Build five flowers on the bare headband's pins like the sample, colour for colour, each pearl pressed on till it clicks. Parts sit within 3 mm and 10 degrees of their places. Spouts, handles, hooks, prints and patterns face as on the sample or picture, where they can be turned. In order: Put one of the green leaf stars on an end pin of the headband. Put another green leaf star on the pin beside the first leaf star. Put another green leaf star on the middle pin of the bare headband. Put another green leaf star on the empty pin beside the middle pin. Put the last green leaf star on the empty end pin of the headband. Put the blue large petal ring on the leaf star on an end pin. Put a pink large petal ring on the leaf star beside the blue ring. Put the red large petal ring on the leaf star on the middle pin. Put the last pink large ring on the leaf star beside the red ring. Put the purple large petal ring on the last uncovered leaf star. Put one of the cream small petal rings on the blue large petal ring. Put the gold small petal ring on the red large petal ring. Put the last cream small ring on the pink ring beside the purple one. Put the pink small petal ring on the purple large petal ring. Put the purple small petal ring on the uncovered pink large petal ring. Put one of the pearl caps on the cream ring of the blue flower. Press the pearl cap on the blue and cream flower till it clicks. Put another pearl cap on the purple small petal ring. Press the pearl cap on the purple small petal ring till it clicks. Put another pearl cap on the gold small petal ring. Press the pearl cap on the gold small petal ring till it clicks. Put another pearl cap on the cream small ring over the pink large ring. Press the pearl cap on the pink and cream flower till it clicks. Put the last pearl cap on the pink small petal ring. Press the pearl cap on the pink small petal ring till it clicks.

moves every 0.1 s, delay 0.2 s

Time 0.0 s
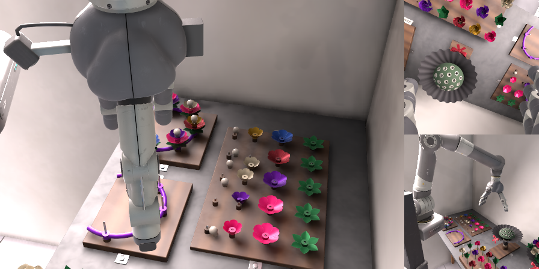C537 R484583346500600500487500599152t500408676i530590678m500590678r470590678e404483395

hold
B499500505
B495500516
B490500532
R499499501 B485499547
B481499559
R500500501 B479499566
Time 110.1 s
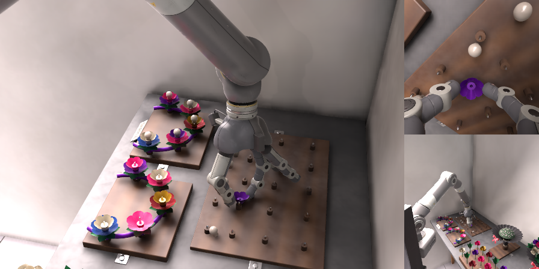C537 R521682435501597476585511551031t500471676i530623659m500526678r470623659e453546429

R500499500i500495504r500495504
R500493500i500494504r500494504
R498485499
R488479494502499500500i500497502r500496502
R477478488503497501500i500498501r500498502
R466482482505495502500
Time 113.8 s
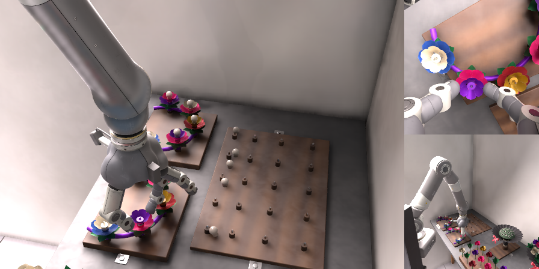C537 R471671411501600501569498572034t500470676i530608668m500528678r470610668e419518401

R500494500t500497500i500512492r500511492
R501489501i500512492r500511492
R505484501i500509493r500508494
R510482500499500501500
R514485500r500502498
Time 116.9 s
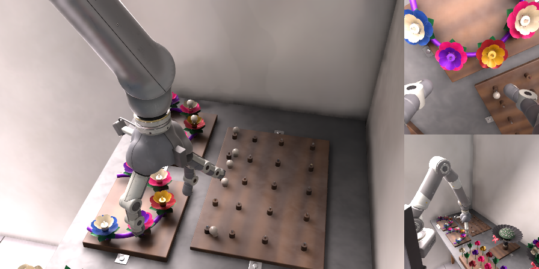C537 R484666411507600495568499574102t500431676i530622660m500557678r470621660e421518404

R510506501497499495500t500510500m500488489
R510506501497498496500t500510500m500487483
R510506501497498496500t500510500m500489487
R510505501497499495500t500509499m500489493
R510505501497499495500t500512491m500490498
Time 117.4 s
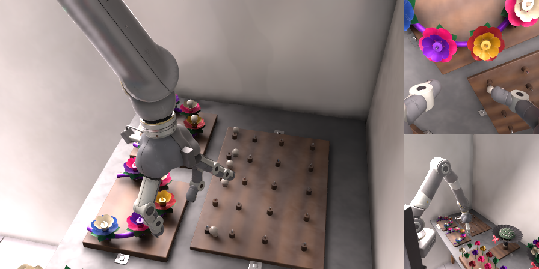C537 R490669412515598490565498576068t500444676i530622660m500535664r470621660e424519409

R510505500497498496500t500512487m500493500
R510506500497498496500t500512484m500495500
R510506501497499495500t500511489m500496500
R510505501497499495500t500509494
R510505501497499496500t500507499m500498500
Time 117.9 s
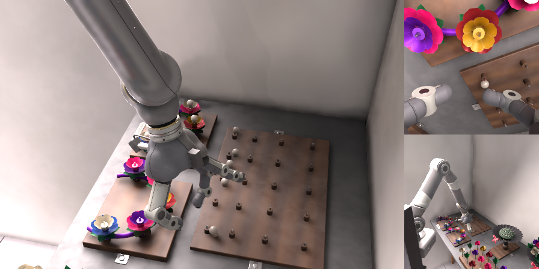C537 R496672412523596486563497578037t500463661i530622660m500524660r470621660e428521416

R510506501497499496500t500505500
R510506501497499496500t500506501
R510505501497498496500t500503500m500498499r500503497
R509504500497498496500t500503499i500499500m500495498r500500499
R508504500497499496500t500499500i500503497m500499500r500504496
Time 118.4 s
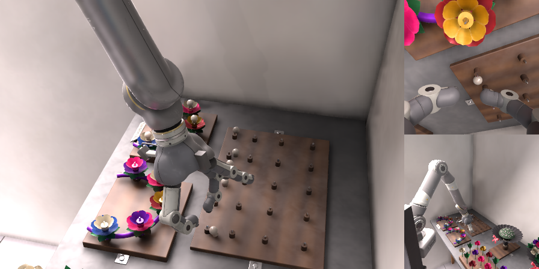C537 R502675412530593481561496579025t500473658i530622660m500521660r470621660e432524428

R507503501t500502500i500503498m500498500r500504496
R507502501499500498500t500503500i500506495m500503501r500507494
R505503499499500499500t500503500m500502501
R503502500r500505496
R502501501r500502498
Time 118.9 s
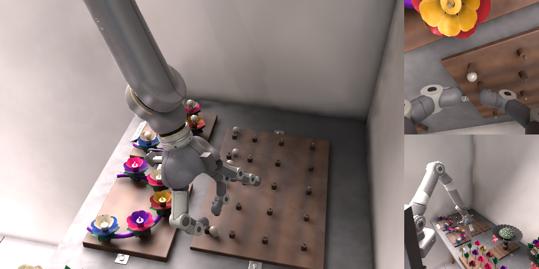C537 R506677412535591479560496580021t500475658i530623658m500520659r470621660e435528440

hold
hold
hold
R500506500
R501513500
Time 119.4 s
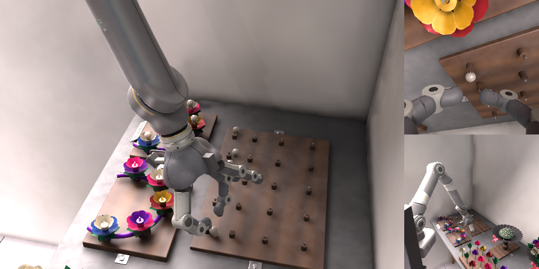C537 R507678413535591478560496580021t500476658i530625657m500520660r470624657e435529441

R501515500
R500513501
R499508500
R500505500
R500502500
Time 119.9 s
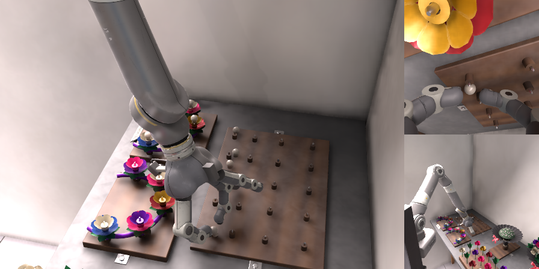C537 R507684413535591478560496580021t500476658i530625657m500520660r470624657e439534447

hold
hold
R500501500t500504500m500496500
Rt500505500m500495500
R500501500m500495500
Rt500504500m500495500
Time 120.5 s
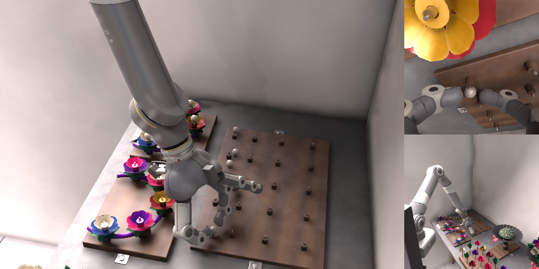C537 R507685413535591478560496580019t500477658i530625657m500520660r470624657e440536449

Rt500503500m500495500
Rt500499500m500499499
Rt500500499i500498501m500497498r500497502
R500499500t500502498i500493506m500495497r500493506
R499492500i500493506r500492506
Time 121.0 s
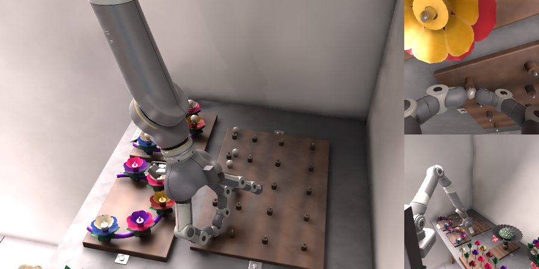C537 R507685413535591478560496580010t500481658i530625657m500514661r470624657e440536450

R499484500500499500500t500504498i500492506m500495498r500492506
R497479499500497502500i500492506r500492506
R496478499499494504500i500492506m500495498r500492505
R496477498499493504500i500492505r500492505
R491477499500491506500i500492505r500492505e483480457
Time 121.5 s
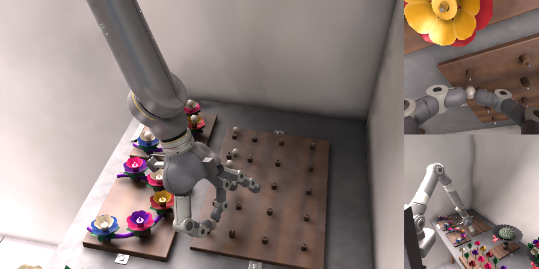C537 R506680413535591479558497581009t500481657i530614665m500513660r470614665e436530442

R483476499500488508500i500493504r500492505e479481460
R476478498500486509500i500493504r500492505e476482465
R470484497500485509500i500494503r500492504e476485469
R466490498500484510500
R464496497501484510500i500496502
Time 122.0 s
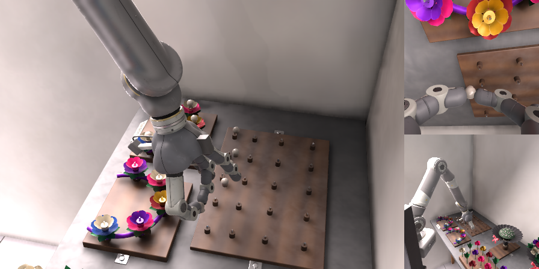C537 R499667412527595483541504591009t500481657i530603673m500513660r470601673e425519420

R463500497501484510500i500496502r500498501
R463502497501483509500
R464503497502483509500
R463504496503484509500
R464504497503484508500
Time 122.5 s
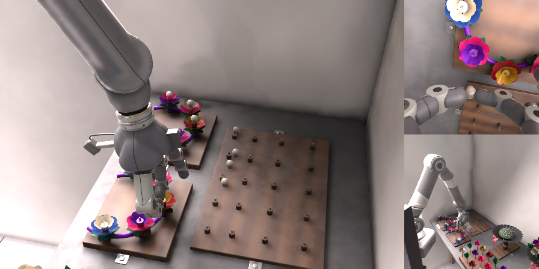C537 R479664411515598490509508599009t500481657i530596676m500513660r470595676e415514409

R463504497503483508500
R466506497503485507500
R473510498503489505500
R482510499502494504500
R491506499501498502500
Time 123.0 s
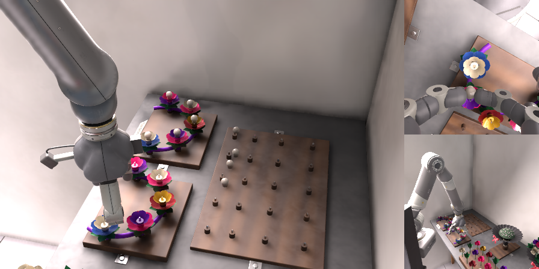C537 R459666409503600498477503597009t500481657i530596676m500513660r470595676e408512402

hold
hold
hold
R500503500
R500507500
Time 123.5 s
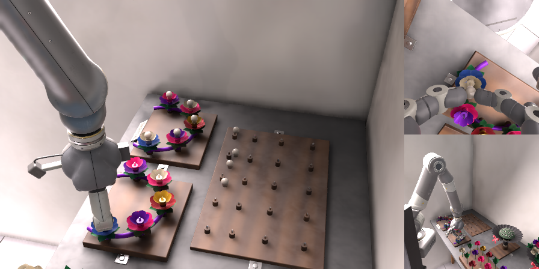C537 R454669409500600500472500596009t500481657i530596676m500513660r470595676e409513399

R500508500
R501506500
R501504500
hold
R500501501
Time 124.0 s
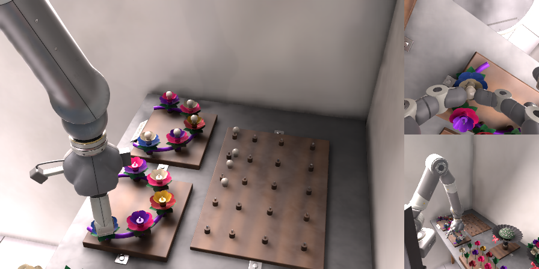C537 R454672409500600500472500596009t500481657i530596676m500513660r470595676e412514398

hold
R500500500
hold
Rt500503499i500499500m500496499
Rt500501500m500499500
R500501500t500499500i500501500m500501500
